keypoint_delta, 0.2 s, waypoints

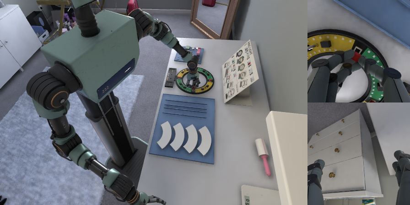R -85 984 153, 45 83 -32, 58 0 81, 126, tips 0 -75 146, 12 74 147, -12 74 147. L 210 1072 1022, 6 100 -2, -96 6 -26, 0, tips 0 7 145, 12 -16 147, -12 -1 144. Base. Camera 1121, -6 77 64, 100 8 0

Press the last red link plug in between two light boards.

R500500500i500500500m500500500 L500511498501500502501500502t500489495i500517493m500504498 B500500500
